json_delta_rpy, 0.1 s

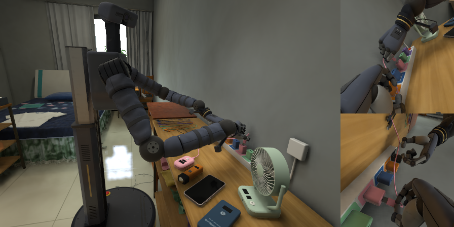R 682 -279 106, 90 -6 -42, 7 100 0, 0, tips 17 37 106, 19 52 107, 7 45 66, -10 42 59, -22 40 53. L 605 -148 62, 19 -32 -93, -46 80 -37, 10, tips 18 -29 107, 18 -65 108, 6 -43 74, -10 -40 66, -21 -39 60. Base. Camera 139 -950 442, 21 94 -28, 98 -21 3

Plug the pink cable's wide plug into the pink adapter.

{"right": {"position": {"x": 0.1, "y": 0.3, "z": -1.4}}}
